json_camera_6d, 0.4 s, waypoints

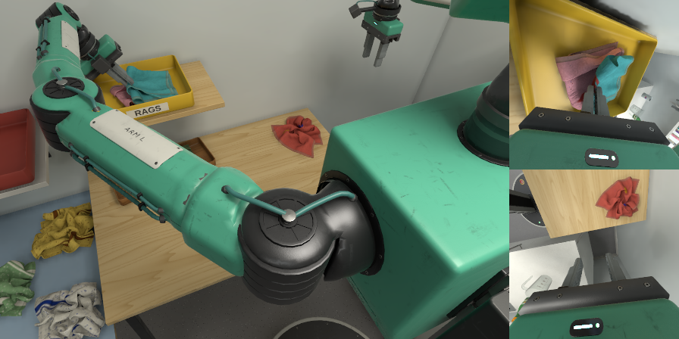R 347 -331 989, -1 67 75, -38 -69 61, 46. L -354 -245 933, 46 43 77, 79 -59 -15, 4. Base. Camera 921, 1 -67 -74
{"right": {"position": [0.347, -0.331, 0.989], "rotation": [-0.923, 0.283, -0.260, -0.384, -0.690, 0.614], "gripper": 0.046}, "left": {"position": [-0.354, -0.245, 0.933], "rotation": [-0.392, -0.685, 0.615, 0.795, -0.589, -0.149], "gripper": 0.004}, "base": [0.000, 0.000, 0.000]}

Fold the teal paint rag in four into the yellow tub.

{"right": {"position": [0.347, -0.331, 0.989], "rotation": [-0.923, 0.282, -0.261, -0.384, -0.690, 0.614], "gripper": 0.046}, "left": {"position": [-0.360, -0.233, 0.944], "rotation": [-0.392, -0.687, 0.613, 0.790, -0.592, -0.159], "gripper": 0.005}, "base": [0.000, 0.000, 0.000]}
